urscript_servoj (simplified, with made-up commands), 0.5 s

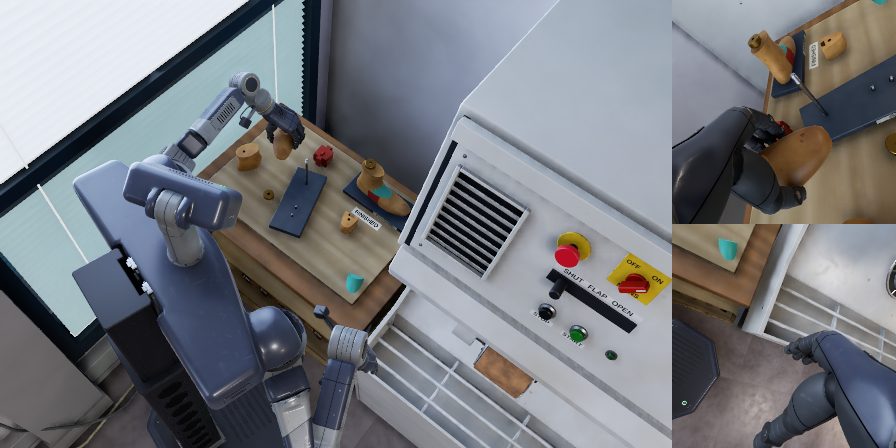R joints 102 69 -83 144 75 -101 38, 222 -270 238, -42 0 -91, 91 0 -42, 96, tips 15 -12 123, 21 106 124, 4 106 125, -13 107 122, -28 104 102. L joints 62 52 -50 61 71 -84 -67, 520 416 135, 0 1 -100, -67 74 1, 53, tips 16 -12 125, 21 -81 126, 4 -80 125, -13 -77 121, -28 -76 109. Torso joints 584. Base. Camera -112 -570 1666, 33 38 -86, 81 -59 6
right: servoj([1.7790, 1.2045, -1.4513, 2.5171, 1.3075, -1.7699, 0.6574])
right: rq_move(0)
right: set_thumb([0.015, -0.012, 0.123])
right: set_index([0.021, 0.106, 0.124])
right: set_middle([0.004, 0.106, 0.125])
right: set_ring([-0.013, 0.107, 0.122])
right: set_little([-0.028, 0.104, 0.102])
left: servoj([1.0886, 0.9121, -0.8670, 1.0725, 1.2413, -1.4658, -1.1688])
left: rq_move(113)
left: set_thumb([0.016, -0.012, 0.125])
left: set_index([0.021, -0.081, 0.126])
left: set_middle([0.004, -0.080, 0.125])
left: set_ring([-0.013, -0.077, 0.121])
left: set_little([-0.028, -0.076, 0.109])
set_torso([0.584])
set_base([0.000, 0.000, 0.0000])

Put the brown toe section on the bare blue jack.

right: servoj([1.7801, 1.2034, -1.4538, 2.5166, 1.3049, -1.7688, 0.6563])
left: servoj([1.1395, 0.8248, -0.9280, 1.5077, 1.2256, -1.5994, -0.9043])
left: rq_move(153)
left: set_thumb([0.016, -0.044, 0.118])
left: set_index([0.020, -0.061, 0.123])
left: set_middle([0.004, -0.069, 0.123])
left: set_ring([-0.012, -0.074, 0.121])
left: set_little([-0.028, -0.075, 0.109])
